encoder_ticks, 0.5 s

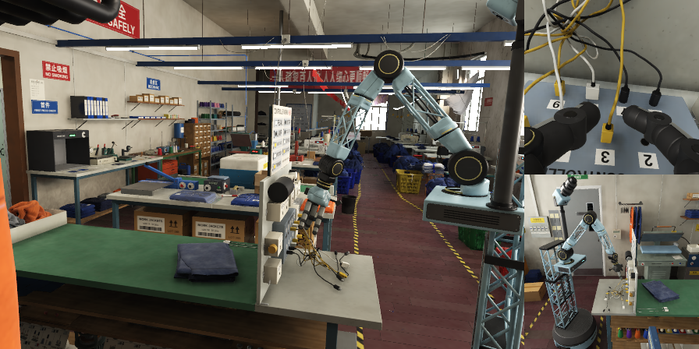R joints -6 35 10 125 -50 4 -50, 646 168 236, 29 12 -95, -38 92 0, 21, tips 0 -23 176, 30 125 157, 0 21 178, -30 125 157. Torso joints 710. Base. Camera 7 1655 702, 50 -85 -15, -86 -51 3
1978,2448,2164,3466,1483,2091,1483,21,0,-23,176,30,125,157,0,21,178,-30,125,157,710,0,0,2048

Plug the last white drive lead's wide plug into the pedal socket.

2134,2308,2289,3556,1662,2191,1350,21,0,-23,176,30,125,157,0,21,178,-30,124,157,710,0,0,2048
